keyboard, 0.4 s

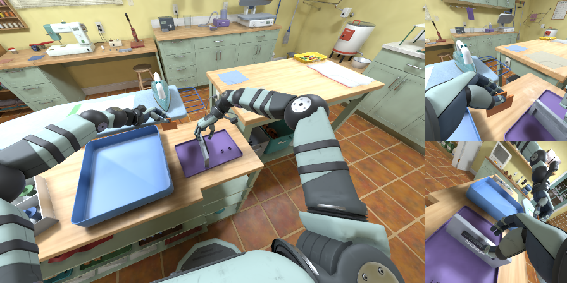R -35 479 434, -7 98 -19, -96 -12 -24, 32, tips 12 17 105, 20 62 105, 5 61 105, -8 34 55. L -206 422 491, 74 67 10, 15 -2 -99, 0, tips 13 -35 104, 18 -48 105, 3 -48 104, -8 -34 56. Base. Head -14 49. Camera 1406, 0 76 65, 100 0 0

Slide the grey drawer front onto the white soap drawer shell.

R> a5 f15 s5 L> d1 s1
